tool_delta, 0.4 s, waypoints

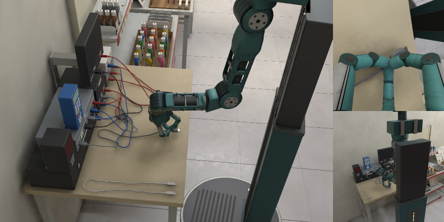R 30 1192 1132, 39 92 7, 59 -19 -78, 1, tips 0 -7 137, 7 4 133, -9 5 137. Base. Camera 1220, 1 69 72, 100 -1 0

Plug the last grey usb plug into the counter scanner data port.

R464541491477482558499t500511492i494497495m514492489
